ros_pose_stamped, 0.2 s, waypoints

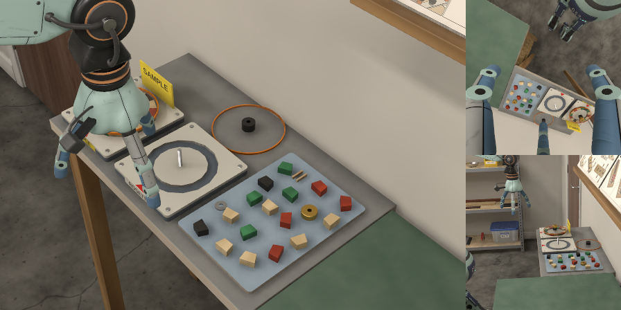R 343 -47 338, 0 0 -100, 0 100 0, 142, tips 0 -82 147, 71 41 147, -71 41 147. Base. Camera 61 -678 1002, 43 58 -69, 80 -61 -1
pose: {position: {x: 0.3430, y: -0.0468, z: 0.3375}, orientation: {x: 0.000, y: -1.000, z: 0.000, w: 0.000}}
gripper: {position: 0.1421}
thumb: {thumb_x: 0.0000, thumb_y: -0.0818, thumb_z: 0.1467}
index: {index_x: 0.0707, index_y: 0.0408, index_z: 0.1467}
middle: {middle_x: -0.0707, middle_y: 0.0407, middle_z: 0.1467}
base: {forward: 0.0000, left: 0.0000, turn_left: 0.000}

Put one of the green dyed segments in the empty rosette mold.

pose: {position: {x: 0.3423, y: -0.0482, z: 0.3377}, orientation: {x: 0.000, y: -1.000, z: 0.000, w: 0.000}}
base: {forward: 0.0071, left: 0.0095, turn_left: 0.000}
